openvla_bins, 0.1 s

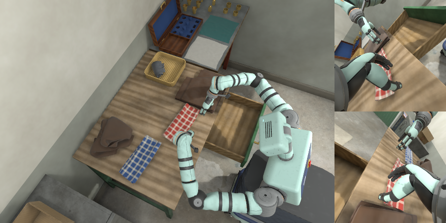R 238 -5 1443, 10 44 89, -70 66 -25, 48, tips 13 9 105, 18 70 105, 3 70 105. L 123 165 1344, 1 56 83, -38 77 -51, 48, tips 13 -9 104, 18 -70 105, 4 -70 105. Base. Camera 2148, -5 -50 -86

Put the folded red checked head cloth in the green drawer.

119 125 133 128 123 126 153 128 128 128 128 128 128 128 128 128 119 123 134 131 128 130 153 128 128 128 128 128 128 128 128 128 128 128 128
